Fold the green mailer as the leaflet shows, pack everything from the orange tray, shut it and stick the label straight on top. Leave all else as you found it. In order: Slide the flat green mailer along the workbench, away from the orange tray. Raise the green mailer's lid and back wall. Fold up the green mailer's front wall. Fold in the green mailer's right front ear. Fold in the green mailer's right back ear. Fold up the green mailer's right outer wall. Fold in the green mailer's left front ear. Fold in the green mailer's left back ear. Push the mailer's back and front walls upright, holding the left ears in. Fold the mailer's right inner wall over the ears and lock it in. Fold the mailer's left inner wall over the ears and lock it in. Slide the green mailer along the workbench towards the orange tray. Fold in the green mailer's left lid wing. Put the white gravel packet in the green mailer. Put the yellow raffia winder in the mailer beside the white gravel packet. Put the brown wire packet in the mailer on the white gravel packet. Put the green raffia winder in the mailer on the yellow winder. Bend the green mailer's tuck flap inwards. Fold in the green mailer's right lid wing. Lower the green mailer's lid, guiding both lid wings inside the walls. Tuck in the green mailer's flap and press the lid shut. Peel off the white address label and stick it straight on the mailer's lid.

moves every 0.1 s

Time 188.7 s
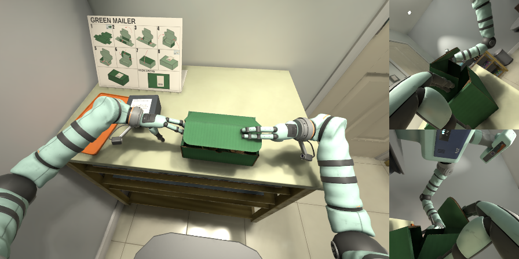C552 R540595318417548528444428458081t513491603i518590604m503589605e590615251 L482609328553585497415553504081t512510603i517412605m503410605e395593277 E507543

L500498498
hold
L501498498
Ri500496502
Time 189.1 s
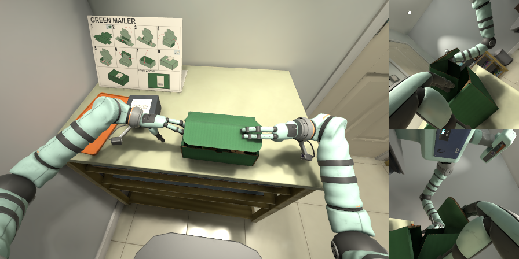C552 R540595318417549528444428459081t513492603i519590604m503589605e590615251 L482608328553585497415553504081t512510603i517412605m503411606e395593277 E507543

Lm501498499
hold
Ri499496501
hold
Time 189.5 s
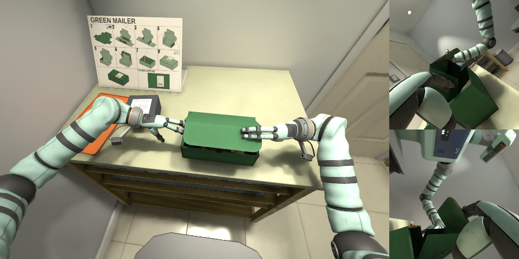C552 R540595318417548528444428458081t513492603i518589604m503589605e590615251 L482608328553585497415553504081t512510603i517412605m503411605e394593276 E507543

Ri499496501
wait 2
Ri500495501
Lm501498500
Rt501503500
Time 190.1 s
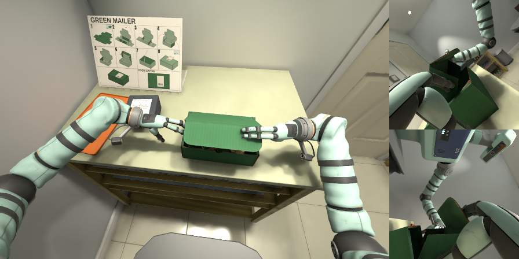C552 R540595318417549528444428458081t513492603i517589604m503589605e591615251 L482608328553585497415553504081t512510603i517412605m504410605e395593277 E507543

Ri501494502
Ri500492502 Lm500498500
Ri500491503
Rt501501501i500491503
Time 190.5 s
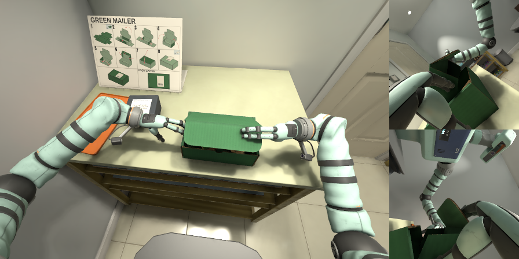C552 R540595318417548528444428458081t513493603i518587605m503589605e590615251 L482608328553585497415553504081t512510603i517412605m504410605e395593277 E507543

Ri500490503
Ri500490502
hold
Rt500502500
